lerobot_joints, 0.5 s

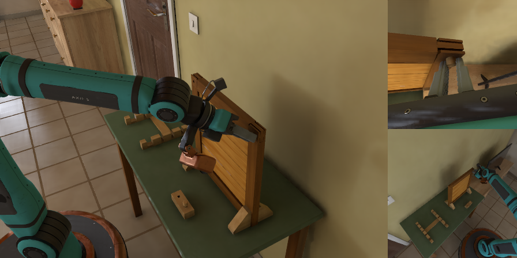R joints 9 -11 111 18 26 120, 719 -71 1054, 82 1 -57, 36 -78 51, 14. Base. Camera 572 -732 1585, 1 80 -60, 100 -6 -5
{"j1.pos": 8.9, "j2.pos": -10.9, "j3.pos": 110.9, "j4.pos": 18.5, "j5.pos": 26.3, "j6.pos": 119.8, "grip.pos": 13, "forward.pos": 0.0, "left.pos": 0.0, "turn_left.pos": 0.0}

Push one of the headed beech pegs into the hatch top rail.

{"j1.pos": 8.9, "j2.pos": -11.1, "j3.pos": 111.0, "j4.pos": 18.6, "j5.pos": 26.4, "j6.pos": 119.6, "grip.pos": 29, "forward.pos": 0.0, "left.pos": 0.0, "turn_left.pos": 0.0}
